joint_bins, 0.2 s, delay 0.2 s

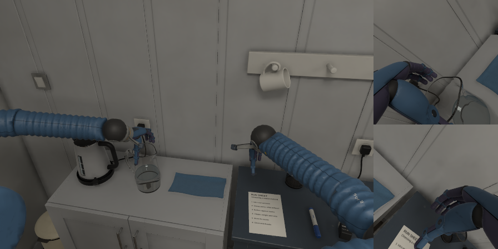R joints 118 65 -119 101 -105 51 -138, 781 -459 188, 1 0 -100, 100 2 1, 70, tips 15 -1 143, 23 84 143, 6 84 142, -11 85 137. L joints 106 32 -103 109 -128 64 -101, 766 4 207, 17 -4 -98, -97 18 -17, 116, tips 15 27 139, 23 -111 142, 7 -111 142, -11 -112 137. Torso joints 341. Camera -113 -409 949, 82 20 -54, 22 -98 -3

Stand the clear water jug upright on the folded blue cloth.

128 128 128 128 128 128 128 154 128 128 128 128 128 128 128 128 128 128 128 128 127 128 128 128 127 128 129 255 128 128 128 128 128 128 128 128 128 128 128 128 128
